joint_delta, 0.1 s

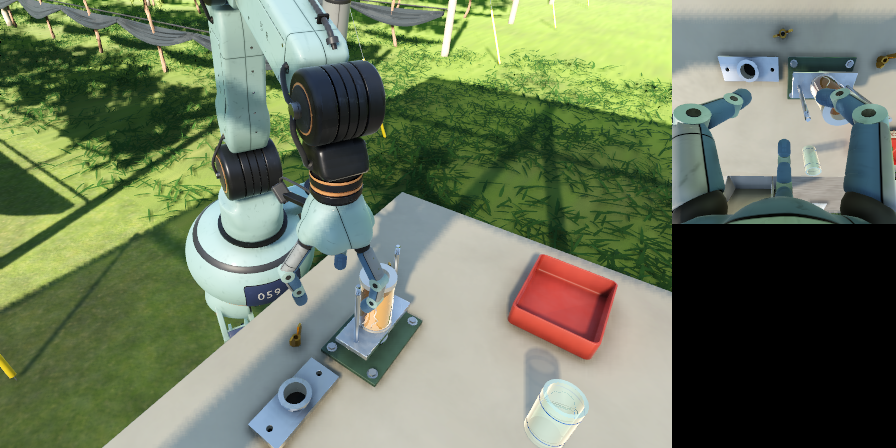R joints 2 -6 106 0 68 -86, 374 -15 191, 0 -1 -100, 11 99 -1, 82, tips 0 -49 146, 42 24 147, -43 25 146. Torso joints 143. Camera 705 -198 581, -70 39 -60, 49 87 0

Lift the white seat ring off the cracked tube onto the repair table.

R410487516485501593499t500500500i500500500m500500500
